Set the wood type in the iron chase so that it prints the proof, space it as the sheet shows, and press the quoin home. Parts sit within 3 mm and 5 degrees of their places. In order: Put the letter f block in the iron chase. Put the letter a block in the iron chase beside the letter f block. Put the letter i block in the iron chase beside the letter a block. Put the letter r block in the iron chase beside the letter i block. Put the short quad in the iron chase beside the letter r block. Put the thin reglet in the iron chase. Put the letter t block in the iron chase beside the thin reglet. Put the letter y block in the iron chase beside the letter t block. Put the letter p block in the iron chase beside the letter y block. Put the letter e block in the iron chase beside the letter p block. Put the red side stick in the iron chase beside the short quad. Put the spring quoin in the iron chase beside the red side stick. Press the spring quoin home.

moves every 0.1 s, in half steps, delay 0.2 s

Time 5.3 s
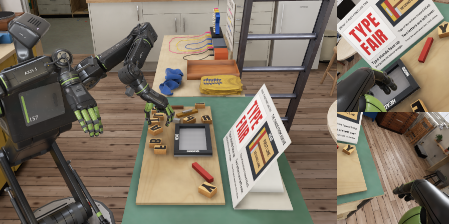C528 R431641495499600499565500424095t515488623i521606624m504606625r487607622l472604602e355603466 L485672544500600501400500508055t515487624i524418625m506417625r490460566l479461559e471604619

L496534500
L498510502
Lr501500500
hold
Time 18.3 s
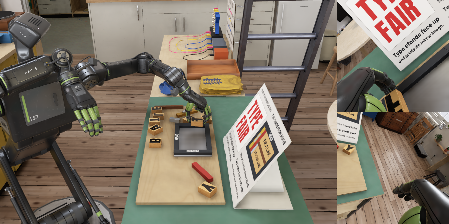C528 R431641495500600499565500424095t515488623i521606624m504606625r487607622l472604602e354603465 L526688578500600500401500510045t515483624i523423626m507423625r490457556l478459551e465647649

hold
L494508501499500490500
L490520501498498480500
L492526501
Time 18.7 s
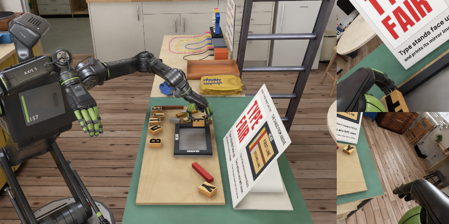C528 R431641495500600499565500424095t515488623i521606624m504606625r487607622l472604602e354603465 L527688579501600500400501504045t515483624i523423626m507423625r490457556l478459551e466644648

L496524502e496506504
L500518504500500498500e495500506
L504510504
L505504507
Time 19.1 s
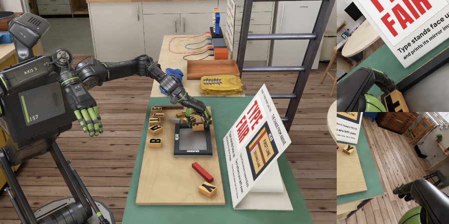C528 R431641495500600499565500424095t515488623i521606624m504606625r487607622l472604602e355603465 L527694579509600500401509504045t515483624i523423626m507423625r490457556l478459551e464649650

L505500509
hold
hold
hold
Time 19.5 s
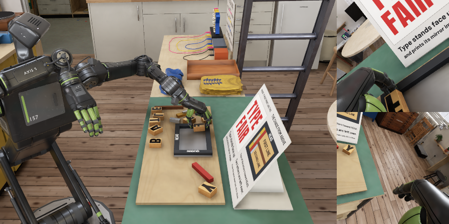C528 R431641495500600499565500424095t515488623i521606624m504606625r487607622l472604602e354603465 L528695580510599499401510504045t515483624i524423626m507423625r490457556l478459551e463650651

Lt501486498i499506499m499506499
L498498500t500495500i500502500m500502500
Lt500501500i500499500m500499500
Lt500503500i500497500m500497500
L496492500t500505500i500495500m500495500
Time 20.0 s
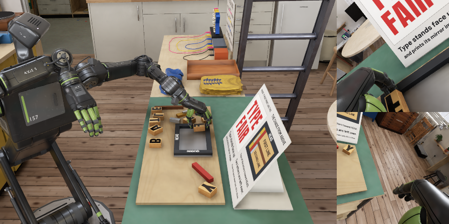C528 R431641495500600499565500424095t515488623i521606624m504606625r487607622l472604602e355603466 L528695580510599499401510504046t515484624i524423626m507423625r490457556l478459551e463650651

L496482498t500505500i500493500m500493500r500502504l500500503
L496466496i500496500m500496500r500501504l500501503
L496454496t500501500r500502507l501502506
L496466498l500501504
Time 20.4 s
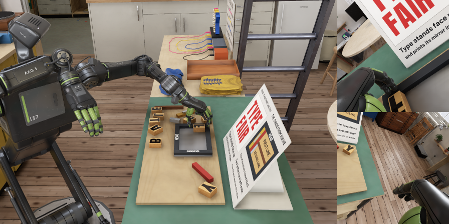C528 R431641495500600499565500424095t515488623i521606624m504606625r487607622l472604602e355603466 L528693580510599499401510504058t515489624i524417626m507417625r490458558l478459552e463650651

Lr500500504l500500503
Lr500500502l500500502
Lr500500502
L496498500500504500500t500498500r500501502l501501502
L484494498502520502500t500499500i500501500m500501500
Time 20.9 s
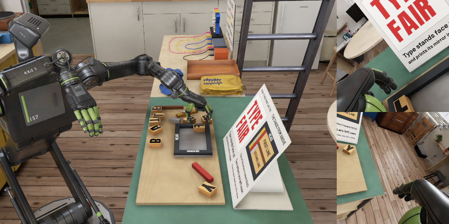C528 R431641495500600499565500424095t515488623i521606624m504606625r487607622l472604602e355603465 L528688580510599499401510504059t515490624i524416626m507416625r490459564l478460557e464649650

L470490499504540502500
L458488502504558502500
L449488503506570505500
L445488503506574505500
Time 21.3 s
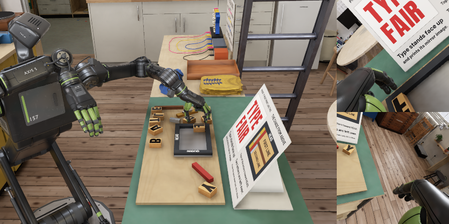C528 R431641495500600499565500424095t515488623i521606624m504606625r487607622l472604602e355603465 L525687580508600500402508519057t515489624i524417626m507417625r490460566l479461559e461655652

L445490503504576504500e473530513
L445492503504576504500e481518508
L445494503504576504500e487512505
L446496501502576504500
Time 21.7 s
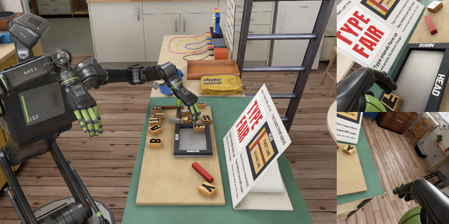C528 R431641495500600499565500424095t515488623i521606624m504606625r487607622l472604602e354603465 L513685581505600500426504567057t515489624i524417626m507417625r490460566l479461559e454665656

L445500503502576504500
L445500503502576502500
L446500501502574502500
L446502501502574502500
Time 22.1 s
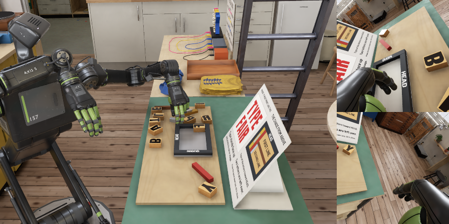C528 R431641495500600499565500424095t515488623i521606624m504606625r487607622l472604602e355603465 L502685581502600500474501597057t515489624i524417626m507417625r490460566l479461559e452667656

L445506503502576502500
L445508503502576502500e518474496
L447508503502574502500e518468498
L453508504502564502500
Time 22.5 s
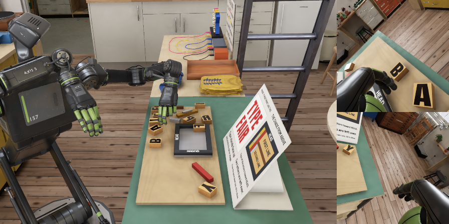C528 R431641495500600499565500424095t515488623i521606624m504606625r487607622l472604602e355603465 L490686582501600500530500595057t515489624i524417626m507417625r490460566l479461559e454666655

L464506501500550502500
L480502500500528500500
hold
L496498500
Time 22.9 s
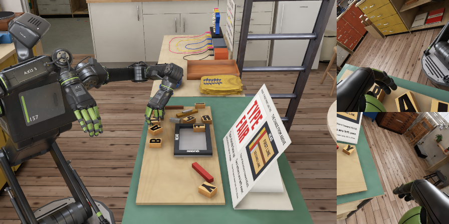C528 R431641495500600499565500424095t515488623i521606624m504606625r487607622l472604602e355603466 L480688582500600500573500569057t515489624i524417626m507417625r490460566l479461559e458660653

hold
L498502500
L498514498
L498528496
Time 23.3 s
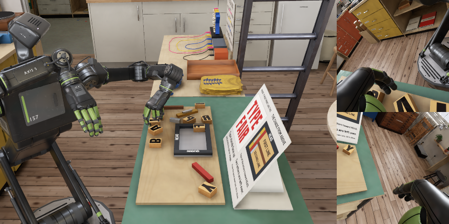C528 R431641495500600499565500424095t515488623i521606624m504606625r487607622l472604602e355603466 L479688582500600500574500568057t515489624i524417626m507417625r490460566l479461559e458660653

L498532496500498500500
L498528498
L498526500
L498524500500500500500
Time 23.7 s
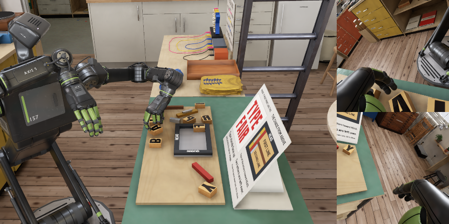C528 R431641495500600499565500424095t515488623i521606624m504606625r487607622l472604602e355603466 L479694582500600500573500568057t515489624i524417626m507417625r490460566l479461559e458661654

L498514500
hold
hold
hold
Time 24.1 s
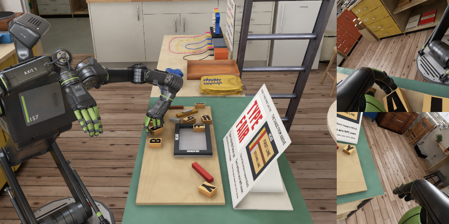C528 R431641495500600499565500424095t515488623i521606624m504606625r487607622l472604602e355603466 L479699582500600500573500568057t515489624i524417626m507417625r490460566l479461559e457663654

Lt500495500i500505500m500505500
hold
Li500505500m500505500
Lt500496500i500505500m500505500
Lt499501500i500506500m500501500
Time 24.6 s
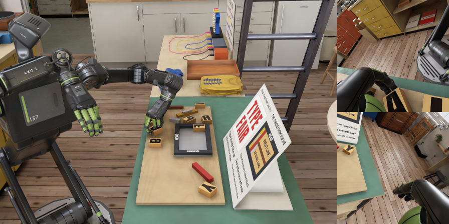C528 R431641495500600499565500424095t515488623i521606624m504606625r487607622l472604602e355603466 L479699582500600500573500568048t515485624i524422626m507422625r490460566l479461559e457663654

Lt500496500i500502500m499501500
Lt500488498i499504499m499503499r500499498l500499498
Lt501481497i499506499m499507498r500500497l501500497
Li499508498l501500497
Lt502482497i499510498m500510498r500500497l501500497
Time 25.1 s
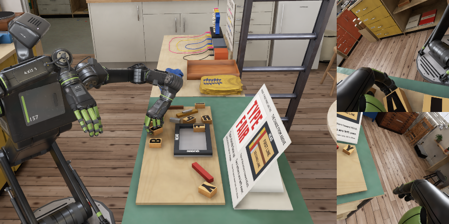C528 R431641495500600499565500424095t515488623i521606624m504606625r487607622l472604602e355603466 L479699582500600500573500568046t515484624i524423626m506423625r490460565l479461558e457663654

Lr500500497
Lr500500497l500500498
Lt501482497r500500497l500500498
L498484500
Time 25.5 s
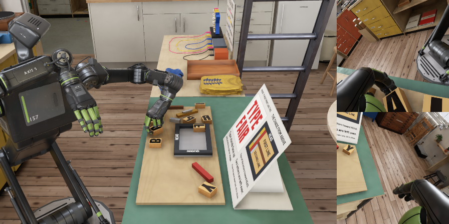C528 R431641495500600499565500424095t515488623i521606624m504606625r487607622l472604602e355603466 L479699582500600500573500568045t515484624i524424625m506424625r490460561l479461555e457663654

L498462500r500499497l500499498
L498446498
L498442500
L498456500r499499499l500499499
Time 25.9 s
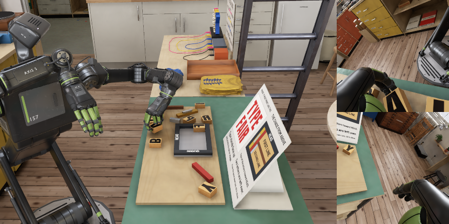C528 R431641495500600499565500424095t515488623i521606624m504606625r487607622l472604602e355603466 L479693582500600500573500568045t515484624i523424625m506424625r490460558l479460553e457662654

L498478500
hold
Lr500499499l500499499
hold
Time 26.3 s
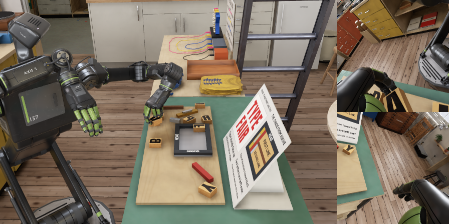C528 R431641495500600499565500424095t515488623i521606624m504606625r487607622l472604602e355603466 L479686582500600500573500568045t515484624i523424625m506424625r490458557l478459551e459660653

hold
B501501500
B507507500
B517518500
B526529500
B531534500
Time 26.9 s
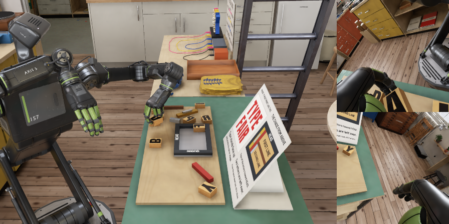C528 R432641495500600499565499424095t515488623i521606624m504606625r487607622l472604602e356603465 L481686582501600500573500568045t515484624i523424625m506424625r490458556l478458551e460660653

B531533500
B525526500
B513515500
hold
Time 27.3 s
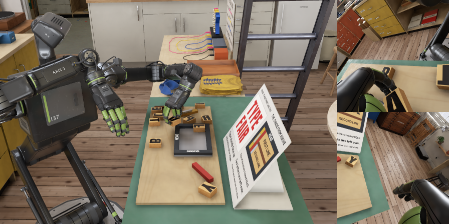C528 R454642495499600499565500424095t515488623i521606624m504606625r487607622l472604602e375603465 L502687581499600500573501568045t515484624i523424625m506424625r490458556l478458551e479660652

hold
hold
hold
hold
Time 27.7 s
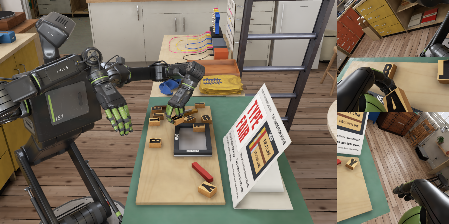C528 R454641494500600499565499424095t515488623i521606624m504606625r487607622l472604602e378603464 L503686581501600500573500568045t515484624i523424625m506424625r490458556l478458551e483660652

hold
hold
hold
R496498500 L513492491500516500500
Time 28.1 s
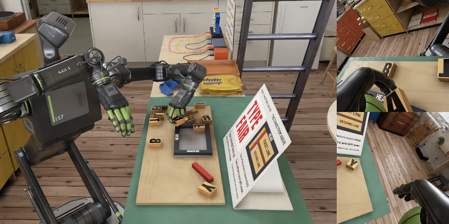C528 R456641494499600499565500424095t515488623i521606624m504606625r487607622l472604602e379603465 L504687581500600500573500568045t515484624i523424625m506424625r490458556l478458551e483660652

L532488483500534500500
L546490476500548500500
L557494471500556500500e557344425
L561500470500562498500e552362396
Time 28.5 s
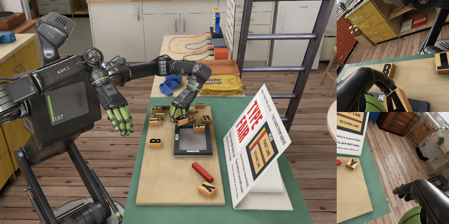C528 R456641495500600499565500424095t515488623i521606624m504606625r487607622l472604602e379603465 L509685579500600500584500555045t515484624i523424625m506424625r490458556l478458551e488651649

L558508465498564498500
L551512471498556498500
L538514478498544500500
L521508488498526500500
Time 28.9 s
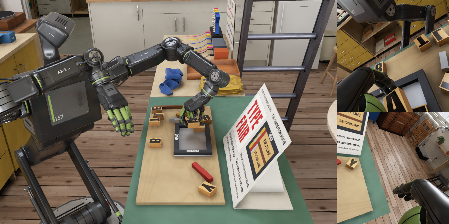C528 R456641494500600499565500424095t515488623i521606624m504606625r487607622l472604602e379603465 L522686572500600501599500512045t515484624i523424625m506424625r490458556l478458551e500623628

hold
L498496500
L496496500500500498500
L496498500500500496500
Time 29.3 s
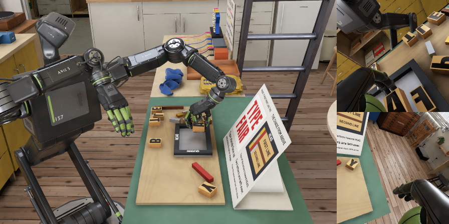C528 R456641494499600499565500424095t515488623i521606624m504606625r487607622l472604602e379603465 L526688570499600500600501496045t515484624i523424625m506424625r490458556l478458551e503620616

L496504502499500488500t500482497r500499500
L495512506496502478500
L495516506496502482500
L496518504
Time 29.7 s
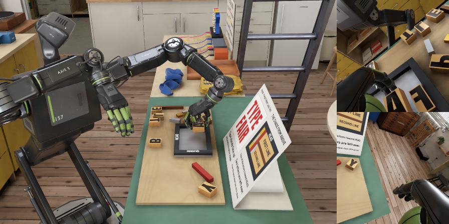C528 R456641494499600500565500424095t515488623i521606624m504606625r487607622l472604602e379603465 L526689570506600499600494496045t515484624i523424625m506424625r490457556l478458551e503620618

L498520502500500498500
L498520502
L500512504
L501504506
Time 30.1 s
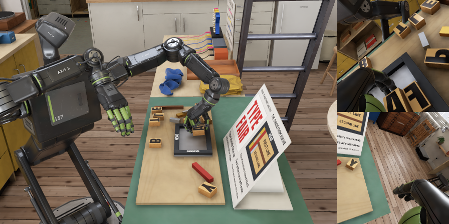C528 R456641494500600499565500424095t515488623i521606624m504606625r487607622l472604602e379603465 L526694570512599498599488495045t515484624i523424625m506424625r490457556l478458551e502621622

L503498506
L505498507
hold
L500498504
